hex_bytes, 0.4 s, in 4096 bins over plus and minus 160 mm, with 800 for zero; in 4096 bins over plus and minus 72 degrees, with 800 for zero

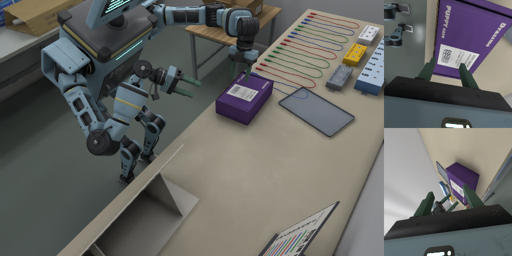R -43 734 914, 89 45 -8, -41 87 28, 70. L 147 777 1039, -13 97 -20, 82 0 -57, 56. Base. Camera 913, -5 72 69, 100 7 0

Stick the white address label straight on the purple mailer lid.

8F976776178E7F98465DEC3B77B5438058008005D7800800800
